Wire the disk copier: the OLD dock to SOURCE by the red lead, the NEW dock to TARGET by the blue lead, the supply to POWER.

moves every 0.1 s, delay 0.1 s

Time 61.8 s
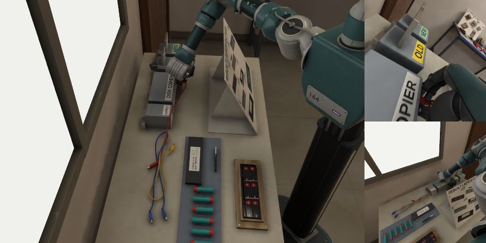C545 R498741553502598518521482596009t515536624i524561626m506558625r490543556l478542550e538637548

Rt500495500i499503499m500506500r500498508l501498507
Rt500492501i499505500m500508501r500498508l501498505
Rt500491501m500508501r500498506
Rt500495500r500499503l500500502
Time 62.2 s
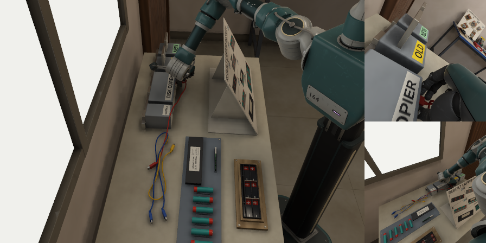C545 R498741553502598518521482596022t515529625i523566626m506566625r490541564l479540557e538637548

Rm500501500l500500502
hold
R502494498l500500501
R503485496500499500500i500498500m500499500
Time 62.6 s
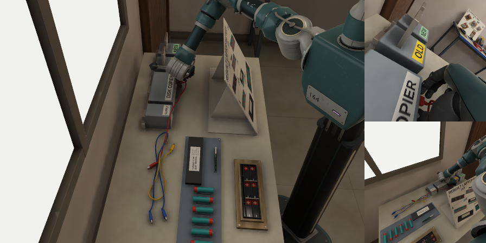C545 R498740553502598518521482596025t515527624i523566626m506567626r490540566l479540559e539637548

R501479489500497501500t500501500
R498479482501495502500t501507499i500496499m500497499r500500499
R495483475501493502500t500502501i500498500m500497500r500500501
R492487470501492502500t500503499i500497499m500498499r499500500
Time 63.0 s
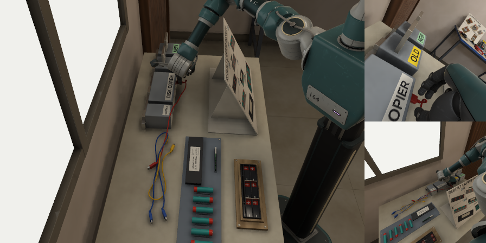C545 R497732546499598519515482597018t516531624i523563625m506564625r490540566l478540559e542635550

R490491466501490503500t501509497i500494498m500494498r500500498l501500499
R489493461500489503500t499500500i500501500m500499500r500501500l500499501
R489493457500487503500t499497501m500501501r500500501
R487492452499486503500l500500501
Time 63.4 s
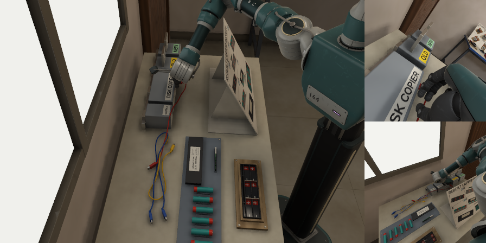C545 R493729533493598519503481598012t515534623i523561625m506561624r490540565l479539559e539637548

R485492447498485504500
R484492443497484504500
R485494441496483502500
R485497439496483501500
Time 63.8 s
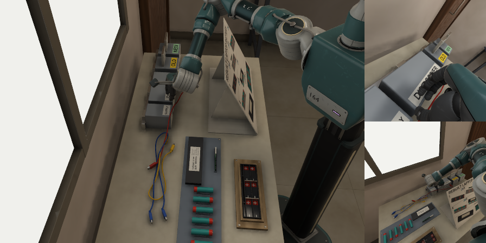C545 R486726508485598512479484596018t515530624i523563625m506563625r490540566l479539560e529643541

R486503439496483500500
R487509439496483499500e472516471
R488512439496483497500e472514468
R489511438497483495500
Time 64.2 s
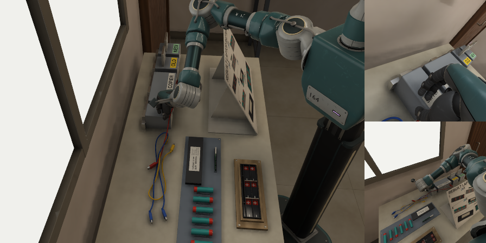C545 R480729482485599503456490589018t515530624i523563625m506563625r490540566l479539560e517649529

R490510438498482493500
R490507438499482492500
R491509444500483493500
R492513452500486494500
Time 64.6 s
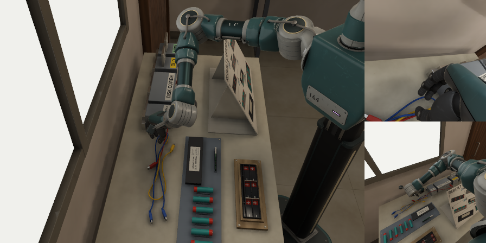C545 R476733457495600500434497575018t515530624i523563625m506563625r490540566l479539560e508655513

R494516467500490495500
R497517481
R499513493500498499500
hold
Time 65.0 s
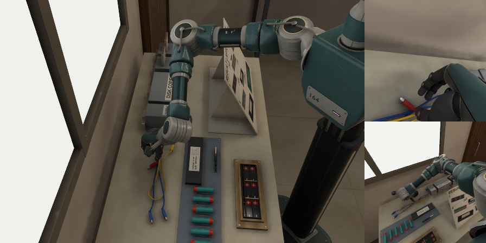C545 R474740447500600500428500569018t515530624i523563625m506563625r490540566l479539560e505659505

hold
R502499500
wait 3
R502499500
hold
hold
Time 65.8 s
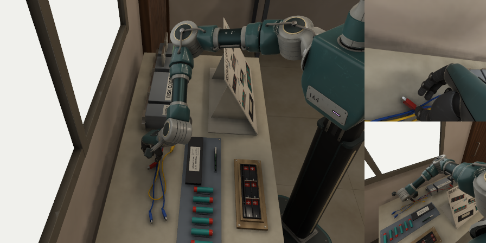C545 R474740447500600500427500569018t515530624i523563625m506563625r490540566l479539560e505659505

R501500500500501501500
R499504498500503501500
R497508495500506500500
R497509494500506500500
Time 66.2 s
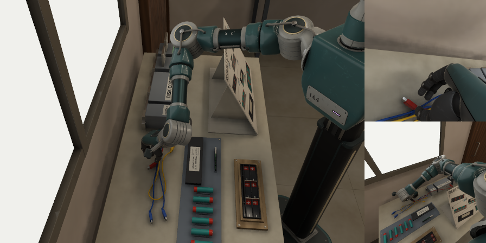C545 R474742447500600500430500572018t515530624i523563625m506563625r490540566l479539560e505661503

R497509495500506501500
R499508497500504501500
R499508498500503500500
R500507499500502500500
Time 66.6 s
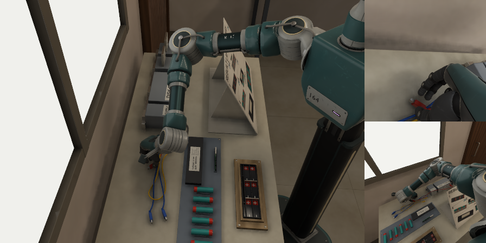C545 R472745445499600500435500576018t515530624i523563625m506563625r490540566l479539560e504663500

R500507499
R500505499
R501504499
hold
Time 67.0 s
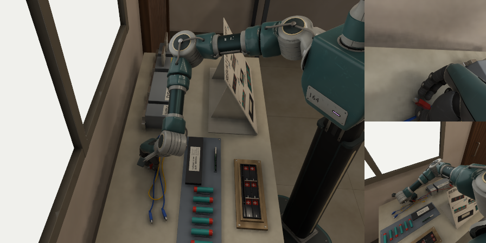C545 R472748445499600500436500577018t515530624i523563625m506563625r490540566l479539560e504664498

hold
R501499500
Rt500504500i500495500m500495500
hold
Rt500504500i500495500m500495500
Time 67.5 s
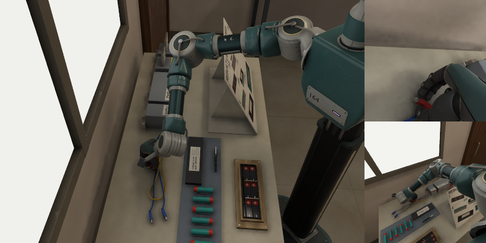C545 R472748445499600500436500577012t515533624i523560625m506560625r490540566l479539560e504664498

Rt500504500i500495500m500495500
Ri500495500m500495500
Rt500499500i500494500m501500500
Rt501503499i500498499m500498499
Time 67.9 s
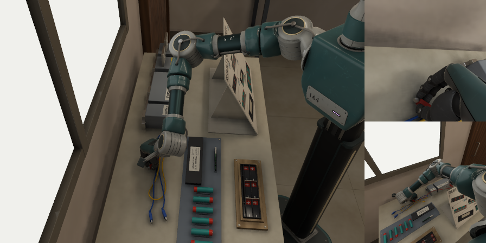C545 R472748445499600500436500577007t515534625i524555626m506556626r490540566l479539560e504664498

Rt501510497i499497498m500496497r500500498l500500498
Rt502515495i499496497m499493497r500500497l501500497
Rt502515495i499494497r500500497
R501498500r500500497l501501497
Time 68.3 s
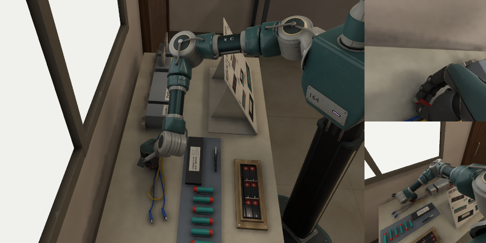C545 R472748445499600500436500577004t515537624i524556625m506556625r490540564l479539557e504664498

R501496500t501513496i498493498r500500497
R501495500t501508498i498495499m500495498r500500497l500500498
Rr500500497l500500498
Rl500500498
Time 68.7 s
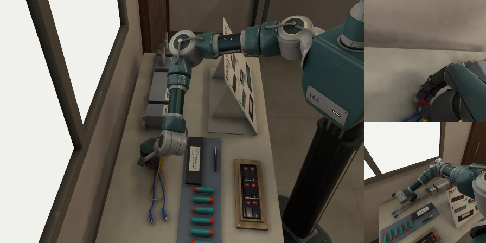C545 R472747445499600500436500577005t515536624i523556626m506556625r490540560l479540554e504664498

Rm500496498r500501497l500501498
hold
hold
R496496503500498500500t500509497r500501499l500501499
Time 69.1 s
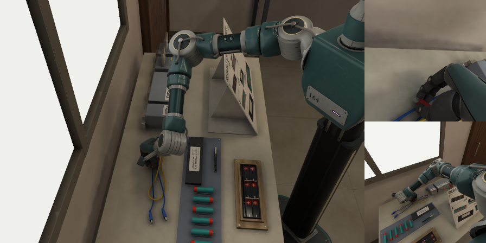C545 R472747445499600500436500577005t515536624i523556626m507556625r490541557l478541552e504664498

R490494507500495500500
R484495511500492500500
R483498512500491500500r500501499l500500499
R483501511500491500500
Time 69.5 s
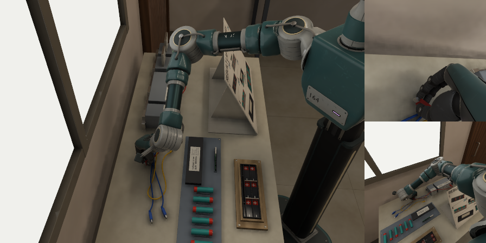C545 R466746449500600500429500570005t515536624i523556626m507555625r490542557l478542551e505661502

R485503509500492500500
R488505508500494501500
R491505507500495501500
R496505503
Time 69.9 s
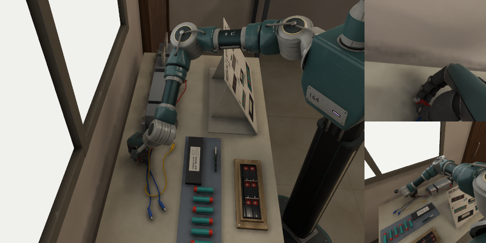C545 R460748452499600500423500563005t515536624i523556626m507555625r490542556l478542551e505661505

R499503501t500507498i500496498m500497499r500501500
Rt500502499i500499499m500499499r500501500
Rt500499500i500501500m500501500r500499500
Rt500499500i499502500m500502500r500499500
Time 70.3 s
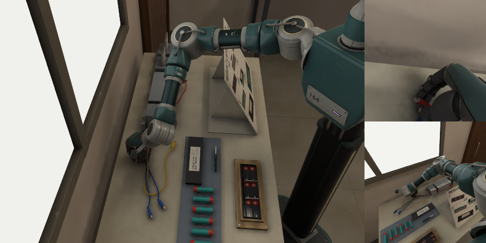C545 R459748453499600500422500563006t515535624i524556625m507556625r490543556l478542551e505661505

Rt500498500i500502500m500502500
Rt500498500i500503500m500503500
Rt500496500i500506500m500506500r500500501l500499501
Rt500498500i500505500r500499502
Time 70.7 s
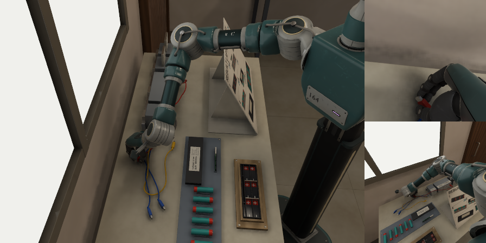C545 R459749453499600500422500563013t515532624i523560625m507560625r490542556l478541551e505661505

Ri500503500r500499506l500499504
Rr500499504l501499503
R501498500l501499506
R501492501499500499500r500500502
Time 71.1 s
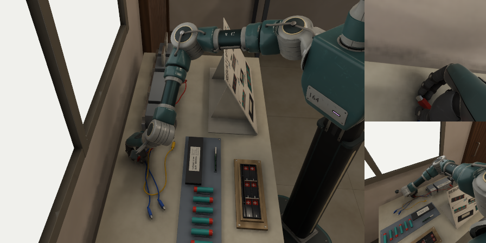C545 R459749453499600500422500563017t515531624i523563625m507563625r490541561l478540555e505661505

R500485502498500497500l501500504
R499484507496500492500r500500502l500500502
R498487511494499486500r500500502l500500501
R497491514492499483500
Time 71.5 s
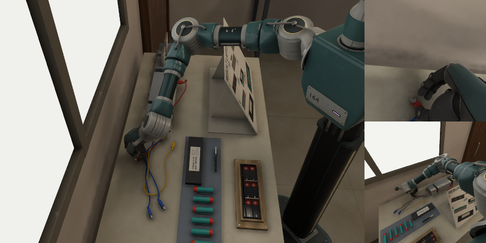C545 R459743455511599495422511562017t515531624i523563625m507563625r490541564l478539559e506657510

R496494514492499483500r500500502
R497496511493499486500
R499496508495499490500
hold
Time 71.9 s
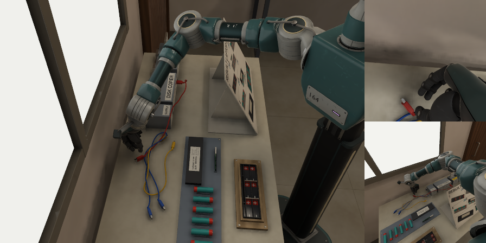C545 R458742459531594486426533559017t515531624i523563625m507563625r491541565l478539559e508655514

R501499501500500498500
hold
R501499500500500500500
hold
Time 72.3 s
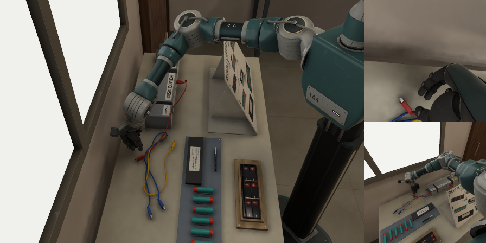C545 R458741460532593485427535558017t515531624i523563625m507563625r491541566l478539559e508654513

hold
hold
hold
hold
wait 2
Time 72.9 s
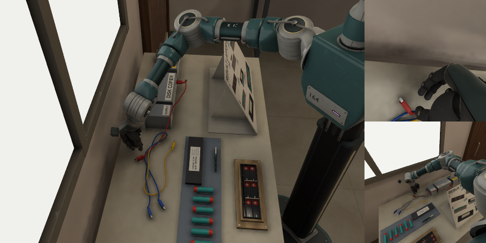C545 R458741460532594485427534558017t515531624i523563625m507563625r491541566l478539559e508654514

hold
hold
hold
hold
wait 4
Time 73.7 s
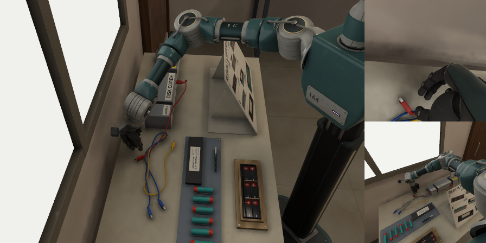C545 R458741460532594485426534558017t515531624i523563625m507563625r491541566l478539559e508654514

hold
hold
hold
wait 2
R504502494504507507500t500499500
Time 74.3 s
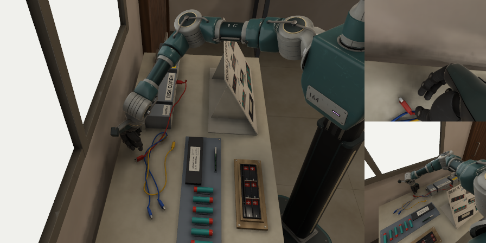C545 R458741460532594485426534558017t515531624i523563625m507563625r491541566l478539559e508654514

R506505489509513513500
R507506486510514515500e491507479
R505506489509512514500
R504506492507510511500
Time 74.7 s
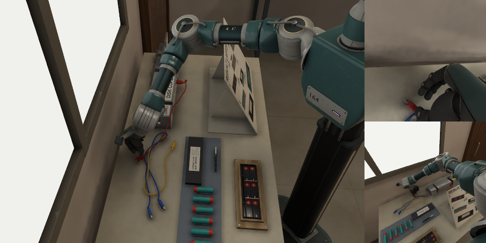C545 R459744456512599493434513574018t515530624i523563625m507563625r491541566l478539559e505657507

R504507495505509508500
R503506495504507506500
R503505496503505505500
R503504497503503503500
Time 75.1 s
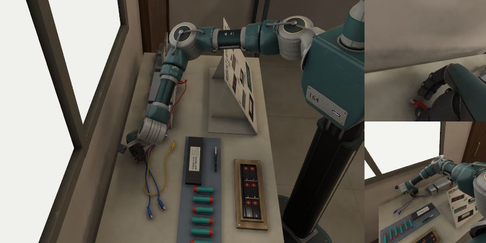C545 R460747454502600498441503581018t515530624i523563625m507563625r491541566l478539559e504660501

R502504498502502502500
R501504499
R501503500t500502500i500497500m500497500
Rt500504500i500495500m500495500
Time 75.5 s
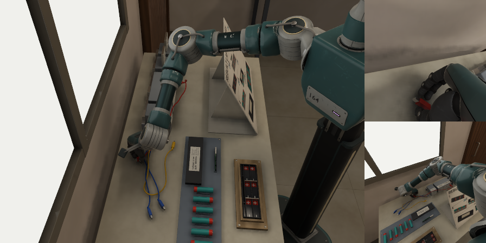C545 R460748454500600500443500582018t515530624i523563625m507563625r491541566l478539559e504661500

hold
Rt500504500i500495500m500495500
Rt500504500i500495500m500495500
Rt500504500i500495500m500495500
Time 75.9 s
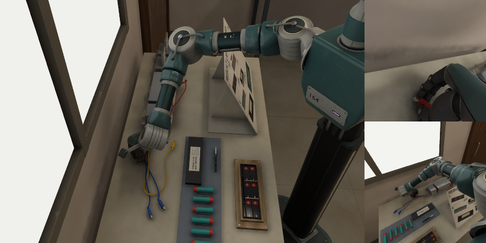C545 R460749454500600500443500582007t515535624i523557626m507557626r491541566l478539559e504661500

Rt500501500i500499500m499499500
Rt501509497i499496498m499496498r500500499
Rt502517494i498493497m499493496r500500497l501500497
Rt503522491i498490495m499490494
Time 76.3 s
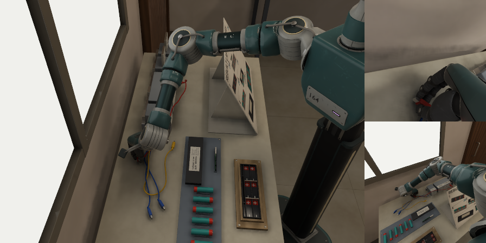C545 R460749454500600500443500582005t515536624i523556626m506555626r491541564l479539559e504661500

Rt503520492i498490496r499500497
R502497500t502520492i498489496m499490495r499500497l500500498
R502495500l500500498
R501490500r500500497l501501498
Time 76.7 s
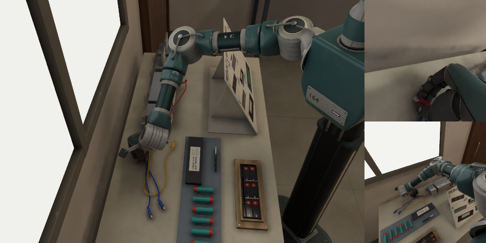C545 R460748453500600500443500582004t515537624i523556626m505555625r490540561l479539555e504661500

R501485500r500501497l501501498
R501482500
R501483499i498488495r500501498l500500498
R501489499
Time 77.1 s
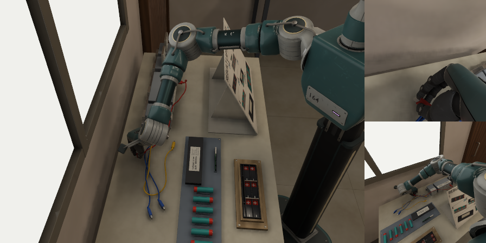C545 R460742454500600500443500582004t515537624i523556626m505555625r490541558l479541553e504658502

R501495499
Rr500501499l500501499
hold
hold
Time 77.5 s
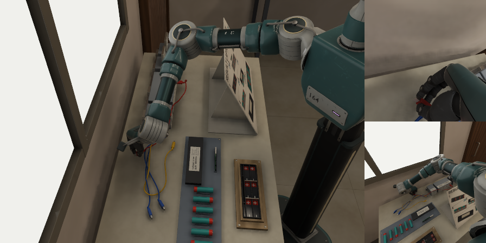C545 R460741453500600500443500582004t514537624i523555625m505555625r490542557l478541552e504658502

hold
R509496506499503502500
R518492513498507503500
R529487522497512504500
R537484528495516504500
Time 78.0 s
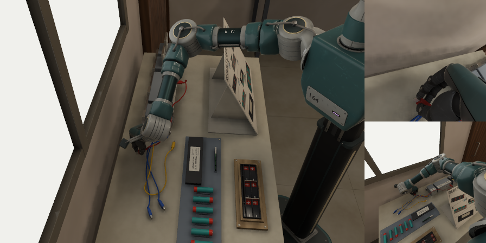C545 R464739457497600498448501586004t514537624i523555625m505555625r490542557l478541551e506657508

R544481535495521505500
R547480540496524505500
R548482545497526504500
R546486549498528502500
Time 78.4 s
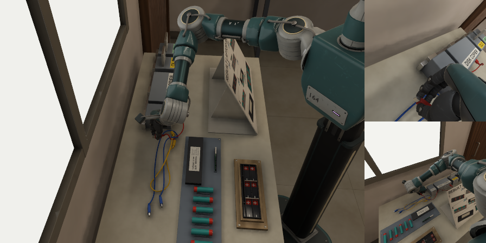C545 R481731472488599493476504597004t514537624i523555625m505555625r490542557l478541551e514652525

R541492552500529500500
R536497554501531498500
R530503555501532496500
R526507556500532495500
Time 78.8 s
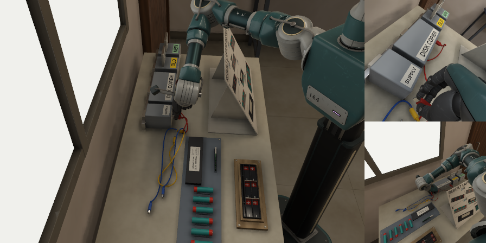C545 R497728494486599498517505598004t515537624i523555625m505555625r490542557l478541551e526645538

R523511556500531494500t501520492r499501499
R521513555499531495500
R519516553499531495500
R519518552499530495500
